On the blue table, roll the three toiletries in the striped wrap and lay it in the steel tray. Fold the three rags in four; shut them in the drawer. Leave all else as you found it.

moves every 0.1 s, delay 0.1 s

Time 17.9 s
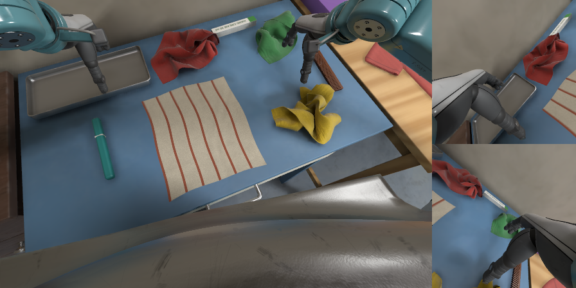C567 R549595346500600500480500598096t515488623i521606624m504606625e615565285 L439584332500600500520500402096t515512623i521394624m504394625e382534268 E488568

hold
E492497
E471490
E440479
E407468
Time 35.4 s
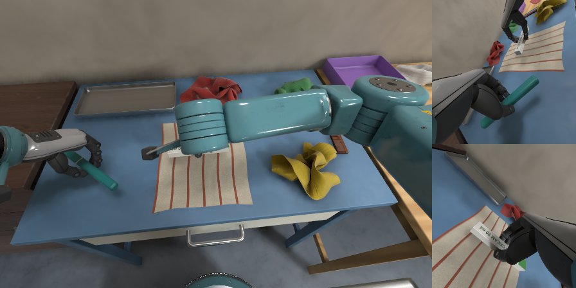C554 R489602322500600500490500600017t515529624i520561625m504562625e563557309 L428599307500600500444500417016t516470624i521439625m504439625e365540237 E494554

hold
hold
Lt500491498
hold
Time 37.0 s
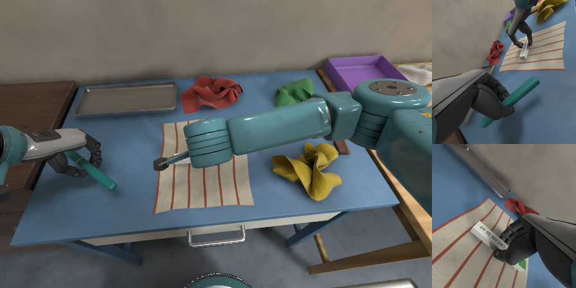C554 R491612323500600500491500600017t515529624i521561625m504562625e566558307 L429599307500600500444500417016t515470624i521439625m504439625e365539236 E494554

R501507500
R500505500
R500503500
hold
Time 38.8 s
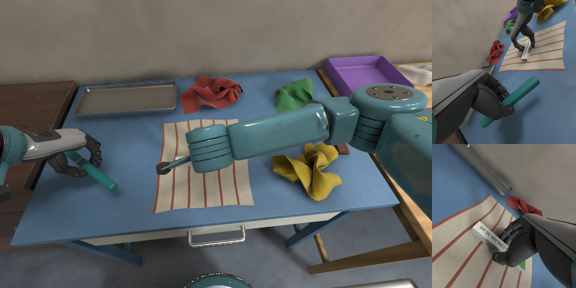C554 R491615323500600500491500600032t515523624i521570625m504570625e566560307 L429599307500600500444500417016t515470624i521439625m504439625e365539236 E494554

R500495500t500495500i500505500m500505500
R500489500t500490500i500510500m500510500
R502482500
R504479501
R511477503500497500500
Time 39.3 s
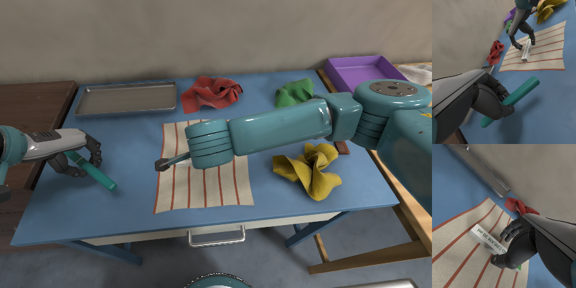C554 R492611323500600500491500600048t515515625i521578626m504579625e567558308 L429599307500600500444500417016t515470624i521439625m504439625e365539236 E494554

R520479505500494500500
R528480507500491500500
R533481508500489500500
R536481508500489500500
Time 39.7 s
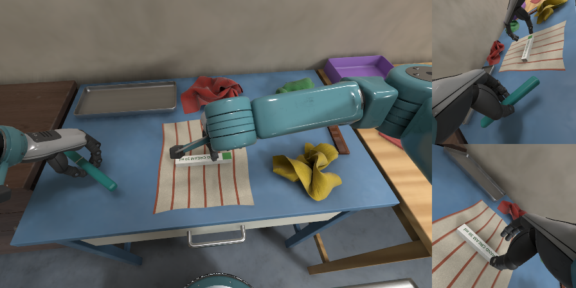C554 R499602325500600500483500599051t515513624i521580625m504580625e577552308 L429599307500600500444500417016t515470624i521439625m504439625e365539236 E494554

R537482508500489500500
R537482509499489500500
R535482509499489500500
R529485508500491500500
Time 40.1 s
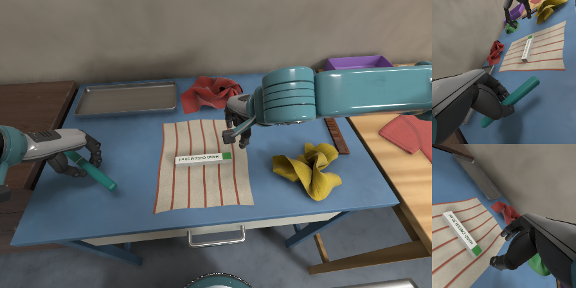C554 R515594328500600500467500594052t515513624i521580625m504580625e597545301 L429599307500600500444500417016t515470624i521439625m504439625e365539236 E494554

R521490505500493500500
R511495503
hold
hold
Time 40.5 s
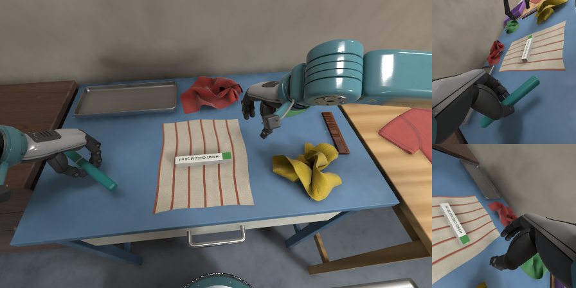C554 R524589330500600500457500590052t515513624i521580625m504580625e607541294 L429599307500600500444500417016t515470624i521439625m504439625e365539236 E494554

hold
hold
R500501499
R498502496498500502500
R495503493495500504500
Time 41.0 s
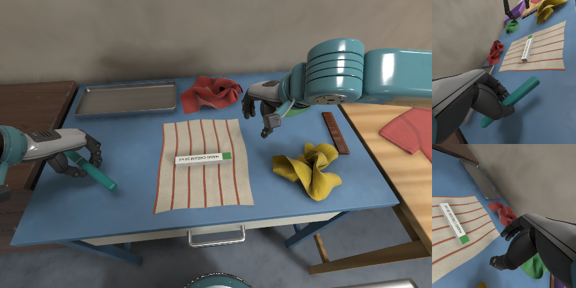C554 R524589330500600500458500591052t515513624i521580625m504580625e607541294 L429599307500600500444500417016t515470624i521439625m504439625e365539236 E494554

R492504490493500506500
R490505487491500507500
R487505483488500509500
R485504479485500512500
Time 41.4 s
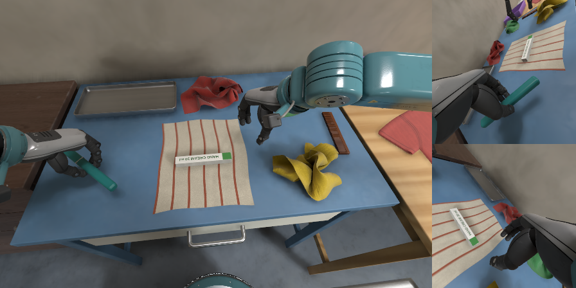C554 R521591326492599490457505590052t515513624i521580625m504580625e608543294 L429599307500600500444500417016t515470624i521439625m504439625e365539236 E494554

R482503476483501514500e503505497
R480500474481502516500e502504497
R478496473478504518500
R478491473476505519500
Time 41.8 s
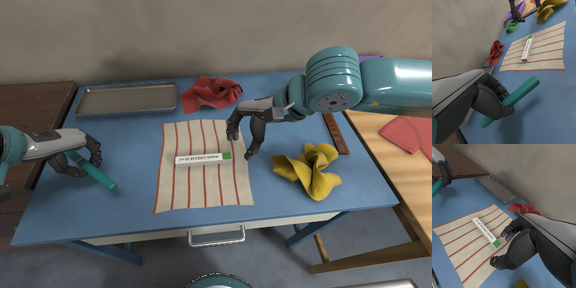C554 R512592315473591468456518588052t515513624i521580625m504580625e608545293 L429599307500600500444500417016t515470624i521439625m504439625e365539236 E494554

R477486474474506521500
R477480477471508523500e504509494
R478474483469511524500e504508494
R480469490467513524500e504510494
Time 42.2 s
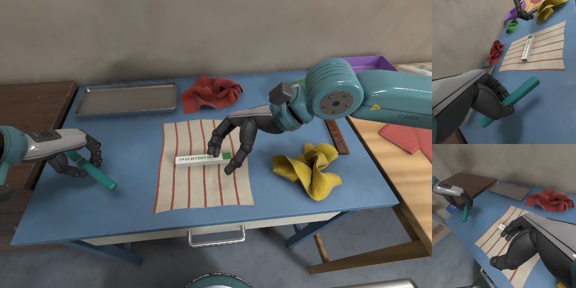C554 R501585303445560442455537581052t515513624i521580625m504580625e610550291 L429599307500600500444500417016t515470624i521439625m504439625e365539236 E494554

R482465497465515525500e504512493
R487462508463518525500e505513491
R493462519461521525500e505513490
R499465533460524527500e505512490
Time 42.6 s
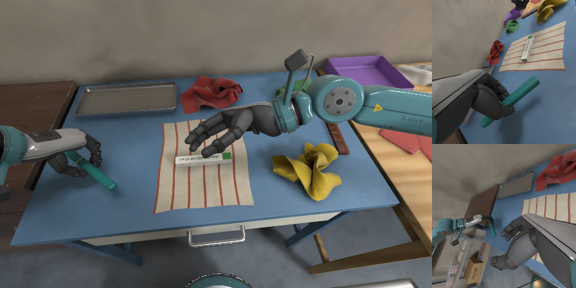C554 R493568302419504441454559567052t515513624i521580625m504580625e611554288 L429599307500600500444500417016t515470624i521439625m504439625e365539236 E494554

R505469545463527528500e504514490
R513475552469530526500
R522485554473532524500
R531495556474534522500
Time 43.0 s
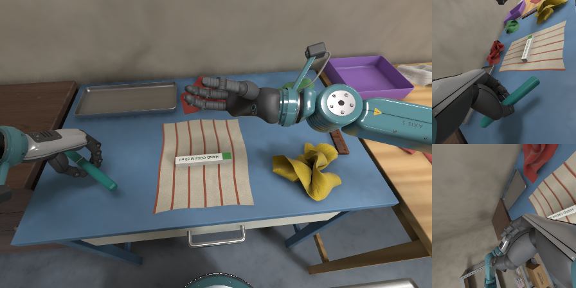C554 R495553321415449488450571550052t515513624i521580625m504580625e613560284 L429600307500600500444500417016t515470624i521439625m504439625e365540236 E494554

R543509562471537520500e501514491
R556524571468538516500e502509493
R564535574467535512500e502500498
R568538569468533510500e502492503
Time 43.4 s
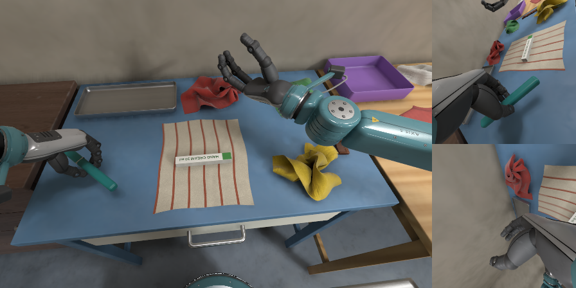C554 R514555351443437552454577544052t515513624i521580625m504580625e614565280 L429599307500600500444500417016t515470624i521439625m504439625e365539236 E494554

R571539559468532509500e502490504
R573540547468531509500e502490504
R573540535469531510500
R570540523469530511500
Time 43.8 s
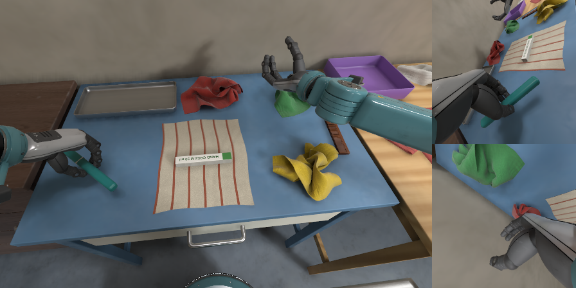C554 R546573377485466593458587525052t515513624i521580625m504580625e615562281 L429599307500600500444500417016t515470624i521439625m504439625e365539236 E494554

R566539511469529513500
R560537501470528514500
R553534492471526514500
R544529485472524514500
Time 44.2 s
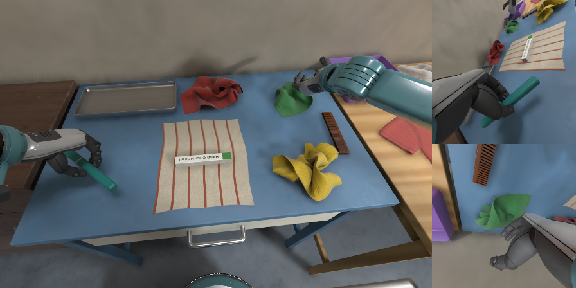C554 R576592383529511595449586506052t515513624i521580625m504580625e616557282 L429599307500600500444500417016t515470624i521439625m504439625e365539236 E494554

R535523480473522515500
R526519476474520517500e501491502
R519513475476519517500e501490502
R513508475477517517500e501491502
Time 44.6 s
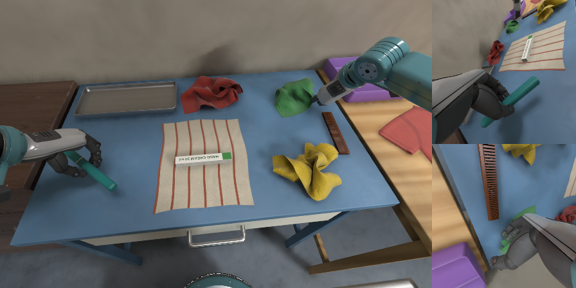C554 R592604374549554569430572493052t515513624i521580625m504580625e616555282 L429599307500600500444500417016t515470624i521439625m504439625e365539236 E494554

R506503475479514518500e501493501
R502498477481512518500e501494500
R499494479483511518500e501494501
R496491481484509517500e501495501
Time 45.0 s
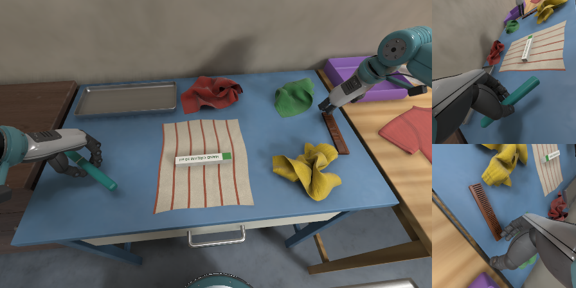C554 R596607362543582537413549492052t515513624i521580625m504580625e617551283 L429599307500600500444500417016t515470624i521439625m504439625e365539236 E494554

R495488484486507516500e500496502
R494487487488506515500e500495501
R494486489490505515500e500495501
R495486490491504513500e501495499 Lt501490497i500506498
